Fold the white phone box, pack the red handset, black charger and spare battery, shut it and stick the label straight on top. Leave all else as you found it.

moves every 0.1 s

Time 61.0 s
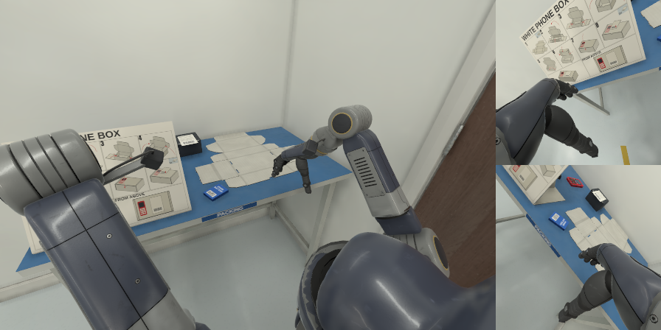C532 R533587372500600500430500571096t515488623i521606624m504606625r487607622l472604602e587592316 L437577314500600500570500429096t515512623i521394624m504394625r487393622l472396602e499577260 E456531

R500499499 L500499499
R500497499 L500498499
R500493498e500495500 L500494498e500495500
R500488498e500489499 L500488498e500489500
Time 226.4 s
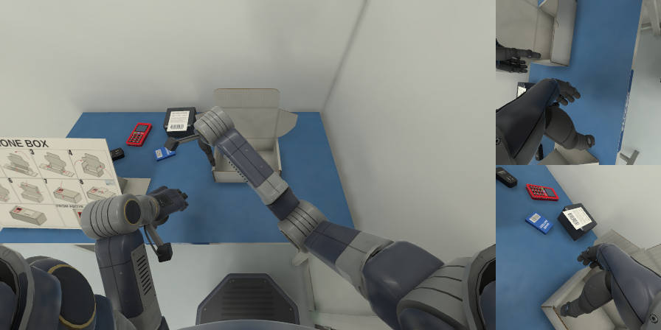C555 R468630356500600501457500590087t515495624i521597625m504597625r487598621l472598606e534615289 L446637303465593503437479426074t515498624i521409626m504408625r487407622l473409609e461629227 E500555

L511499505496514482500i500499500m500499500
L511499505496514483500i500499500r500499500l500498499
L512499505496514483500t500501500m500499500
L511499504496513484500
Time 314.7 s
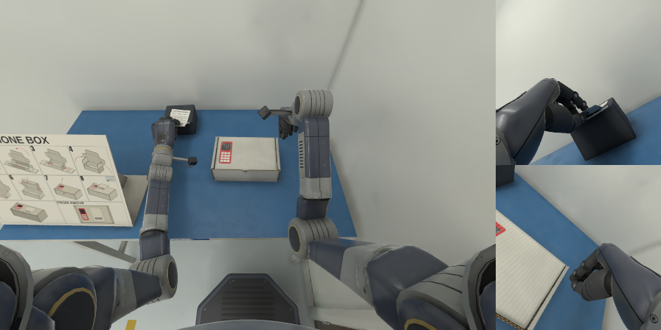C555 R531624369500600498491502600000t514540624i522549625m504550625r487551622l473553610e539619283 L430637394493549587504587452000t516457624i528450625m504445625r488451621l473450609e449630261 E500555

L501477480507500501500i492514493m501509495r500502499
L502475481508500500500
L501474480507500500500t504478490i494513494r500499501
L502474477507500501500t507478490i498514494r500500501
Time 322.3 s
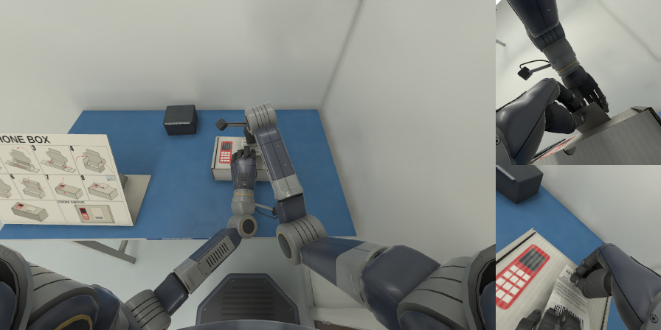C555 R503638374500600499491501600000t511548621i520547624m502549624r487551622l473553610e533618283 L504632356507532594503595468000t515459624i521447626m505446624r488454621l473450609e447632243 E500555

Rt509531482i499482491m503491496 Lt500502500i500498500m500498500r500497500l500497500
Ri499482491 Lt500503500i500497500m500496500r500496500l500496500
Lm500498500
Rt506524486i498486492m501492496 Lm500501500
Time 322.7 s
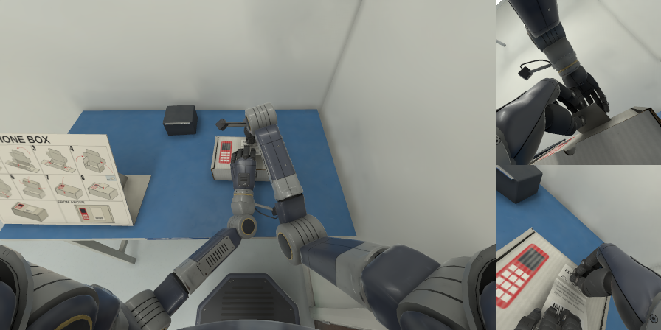C555 R503638374500600499491501600000t513549621i521547624m504550624r487551622l473553610e532618283 L504632356507532594503595468003t515462624i521445625m505443624r488450621l473446609e447632243 E500555

Rt505523486i499487493 Lt500501500m500502500
Rt504518489i499490495m500494497 Lt500504500i500496500m500499500r500495500l500495500
Rt504515491i500491496m501495498 Lt500505500m500497500r500492501l500494500
Rt503507496i502496499m501498500 Li500497500m500497501r500492501l500494500
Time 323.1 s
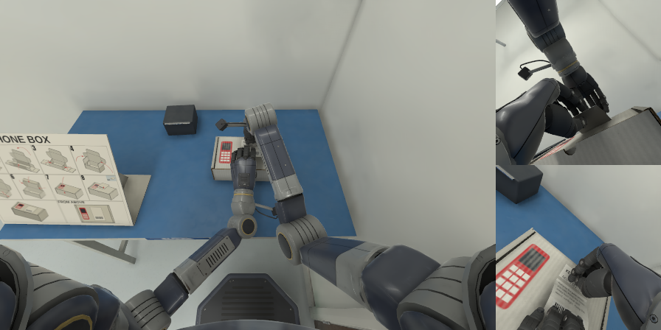C555 R503638374500600499491501600000t514552619i525545623m503549624r487551622l473553610e533618283 L504632356507532594503595468009t515465624i521441625m505442624r488444621l473441609e447632243 E500555

Rt500496501i499503502m500500502 Lt500503500
Rt498492502i499506502m500502502 Lt500504500i500498500m500497501r500496500l500496500
Lt500504500r500497500
hold
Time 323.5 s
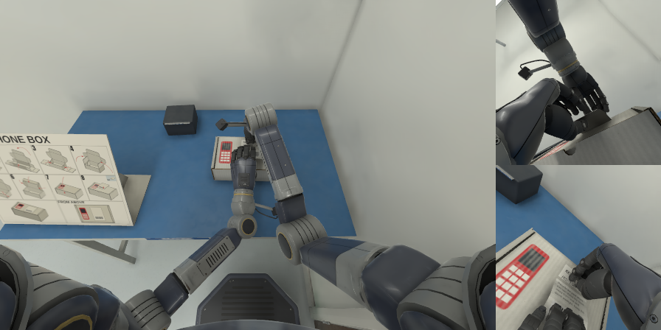C555 R503638374500600499491501600000t514549620i523548624m503549624r487551622l473553610e533618283 L504632356507532594503595468015t515470624i521439625m504439626r488439622l473436609e447632243 E500555

Rt498494501 L500500497
Ri501504502 L500499493
Rt498493501i502504502 L500499490t500499500
Rt497493501 L501498487
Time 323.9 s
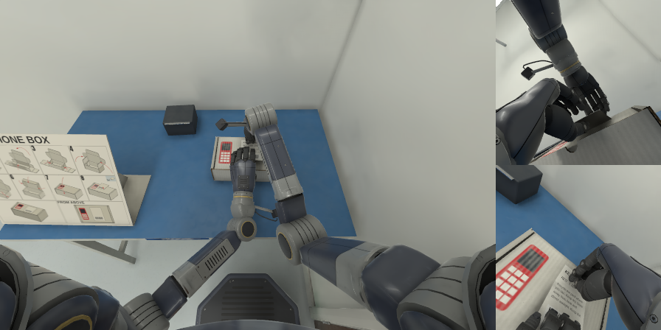C555 R503638374500600499491501600000t514548619i523546624m503548624r487551622l473553610e532618282 L503633353506532594503595468019t515473625i521439625m504439626r488438622l473436609e446632241 E500555

L501498480t499495500
Ri503506502m499503502 L500497475t500495500
R501504501i503506502 L495497475t500498500
R501504503t496494501i503506502 L490496477
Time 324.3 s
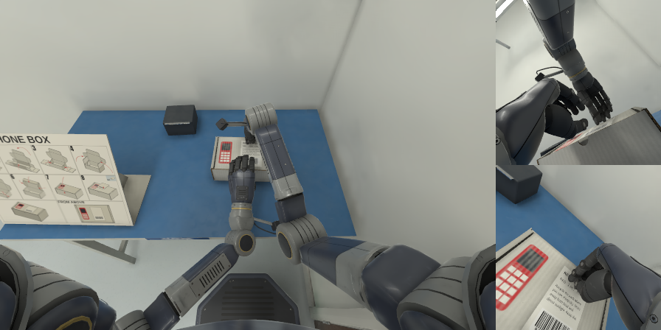C555 R503638375500600499491501600000t514547618i524545624m503548624r487551622l473553610e532618283 L502631344507532594503595468014t515468625i521439625m504439626r488438622l473436609e444631234 E500555

R501503504 L485495480
R501503502 L481494482
R501503492 L480494486
R500503481 L481493490
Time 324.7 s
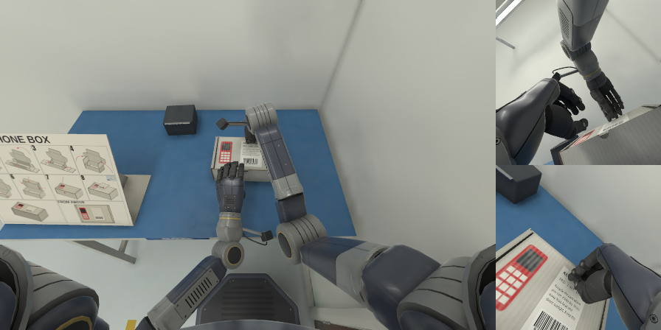C555 R503637374499600499491501600000t514546618i525550626m503548624r487551622l473553610e533618283 L494629336507532594503595467014t515468625i521439625m504439626r488438622l473436609e441628222 E500555

R499504474 L482493491
R500505472i499501500 L481493491
R500505472t500511495i497491497m501496498 L481493492
R500505473t502525487i495483493m501492496 L482493492
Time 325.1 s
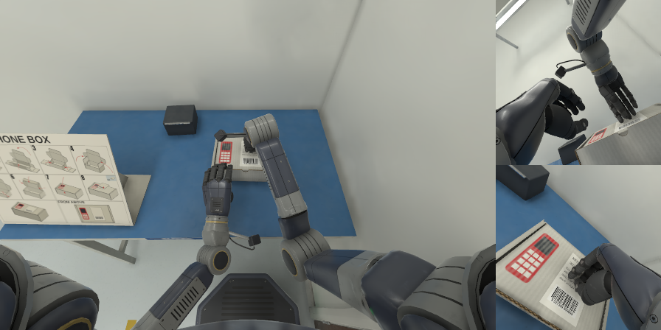C555 R503638363499600500491500600000t511545618i525548625m502551625r487551622l473553610e535623276 L486626333507532594503595468014t515468625i521439625m504439626r488438622l473436609e438625215 E500555

R500505473t503531482i496480490m501490494 L482493492
R500504473t502521489i496492496m501491496 L482493492
R501504473t499504498i499500500m502494498 L482493491
R500502475t499492505i502504502m501498500 L482494492
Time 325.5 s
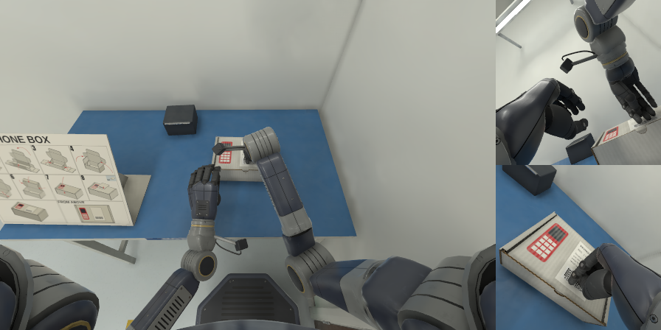C555 R503638352500600499491501600000t512559613i523541622m502550625r487551621l473553610e538626269 L478623329507532594503595468014t515468625i521439625m504439626r488438622l473436609e435621208 E500555

R501502484t497485507i501508503m501500501 L489496495
R501502493t497483508i501508503m501501501
hold
Rm501500500
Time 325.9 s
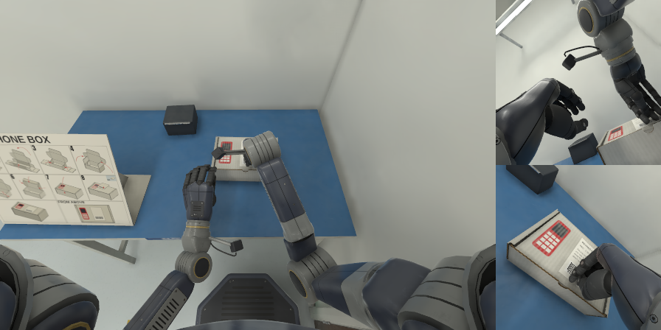C555 R503638350500600499491501600000t513556614i522546624m502550625r487551622l473553610e539627267 L476622329507532594503595468014t515468625i521439625m504439626r488438622l473436609e434619206 E500555

Rt496485507i502505501
hold
hold
L501500498
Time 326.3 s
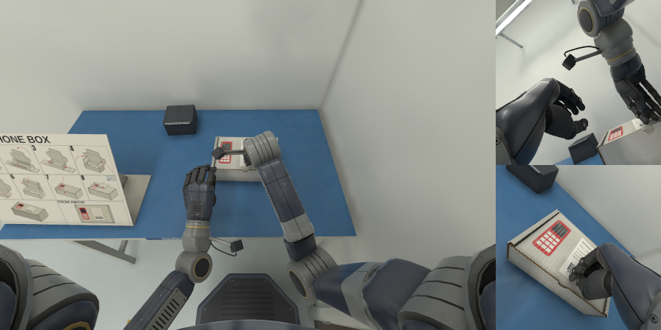C555 R503638350500600499491501600000t513555616i523547623m503550625r487551622l473553610e539627267 L476622329507532594503595468014t515468625i521439625m504439626r488438622l473436609e434619206 E500555

Ri502504501
hold
Rt495487506
hold
R501497497t495487505i501503501m500501500l500501500
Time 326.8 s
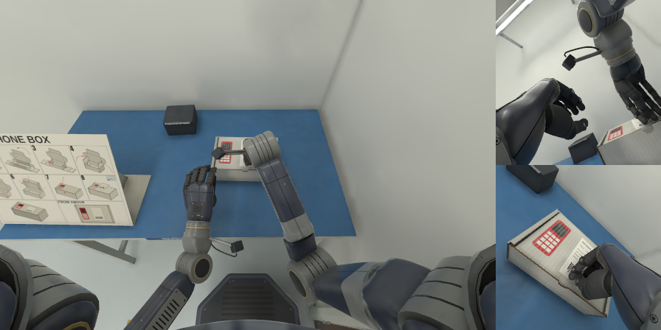C555 R503638350500600499491501600000t514554616i525549624m503550625r487551622l473553610e539627267 L476622329507532594503595468014t515468625i521439625m504439626r488438622l473436609e434619206 E500555

R504486495t495483506i501506502m500504501r500503500l500504500
R510477492501499500500t495476506i502513502m500510501r500508500l499509500 L498498499t500502500i500497500m500497500r500497500l500498500
R518476488503499500500t494475506i502514501m500511501r501508500l500509500 L495497497
R527479485504498500500t496482503i499511500m500512500r500509500 L492496496t500505500i500494500m500494500r500494500l500494500
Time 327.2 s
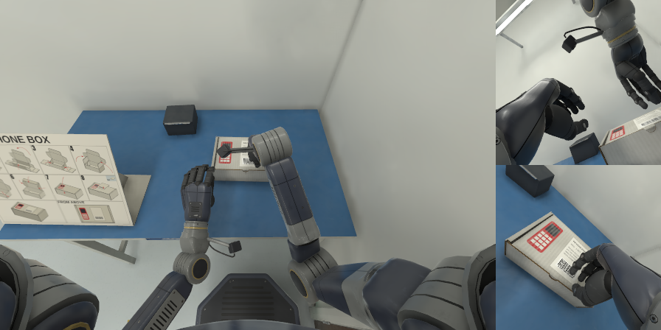C555 R507631347500600501490499600010t510534622i526560626m503558626r487557621l472560610e539627266 L475622328507532594503595468017t515469625i521437625m504437626r488436622l473435609e434619205 E500555

R534481482506498501500t500490501i498508500m501509499r500509500l500507500 L490494495
R537482480507498501500t502493500i498506500m501509499r500510500l500508500 L489493495t500507500i500494500m500493500r500494500l500493500
R538482480506497501500t503494501i498506500m501507500r500508500l500508500 L489493494
R538482480506497501500t503494501i498507500m500507500r500508500l500509500 L488493495t500506500i500494500m500494500r500494500l500494500
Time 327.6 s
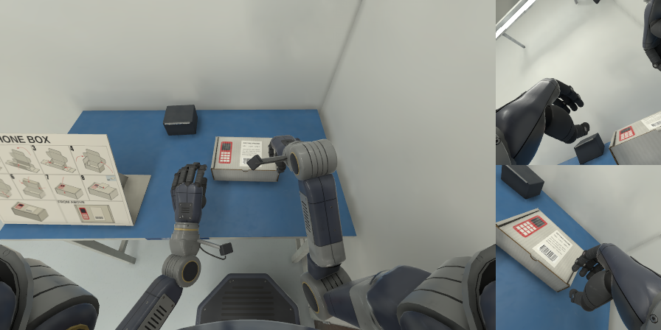C555 R525621338498599511486488598033t511522623i524570625m504569625r488569621l473570610e546630259 L469619326507532594503595468031t515476625i521430625m504429626r488430622l473427609e431616202 E500555

R538483480507498500500t502495501i498506500m500506500r500506500l500508500 L488494495t500505500i500495500m500496500r500495500
R528487484505498500500t502497500 L490495496
R513493492502499500500i499501500r500502500 L495497497
hold
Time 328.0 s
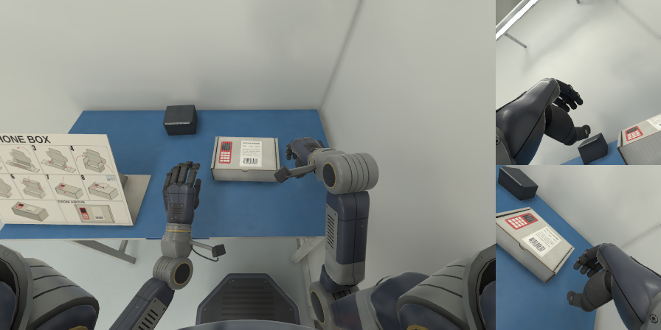C555 R534617334497598518484482597041t513519624i522575625m504574625r488574621l473577610e550632253 L466617325507532594503595468039t515480625i521426625m504426626r488425622l473424609e429614200 E500555

Rt501500500
hold
hold
Rt501501501i499500500
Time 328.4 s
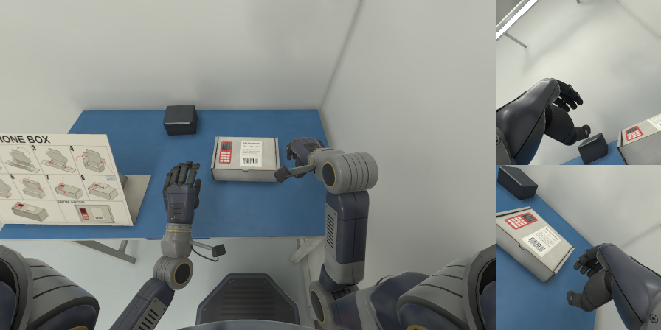C555 R534617334497598517484482597041t514519624i522575626m504574625r488575621l473577610e550632253 L466617325507532594503595468039t515480625i521426625m504426626r488425622l473424609e429614200 E500555

hold
hold
Rt501500500
hold
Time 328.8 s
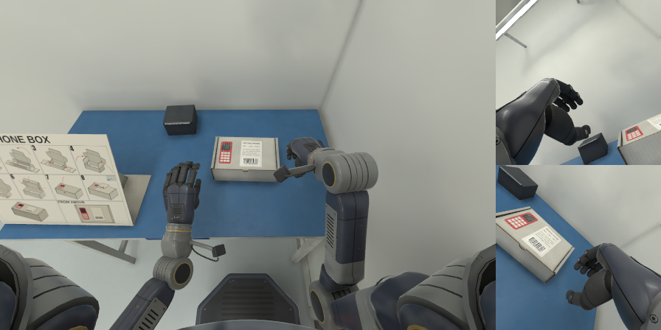C555 R534617334497598517484483597040t515519625i521575625m504574625r488575621l473577610e550632253 L466617325507532594503595468039t515480625i521426625m504426626r488425622l473424609e429614200 E500555

done
